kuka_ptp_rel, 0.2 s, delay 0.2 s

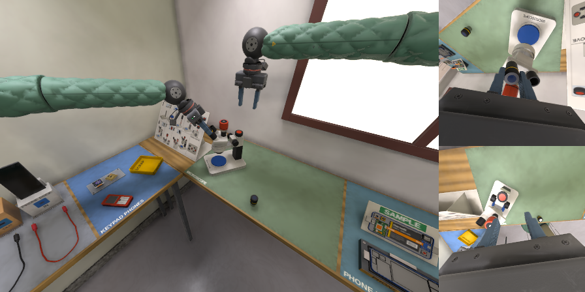R joints 119 37 -106 103 -68 87 92, 746 -112 350, 1 1 -100, -49 -87 -1, 53. L joints 107 47 -104 114 115 -51 -13, 713 56 240, 4 -58 -82, 96 26 -14, 29. Torso joints 651. Base. Head 0 37. Camera 151 2 584, 79 1 -61, 1 -100 0

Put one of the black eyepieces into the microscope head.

L: PTP_REL {A1 1.23, A2 0.04, A3 -1.27, A4 1.50, A5 -3.14, A6 2.00, A7 6.54}
L: GRIP(23.6)
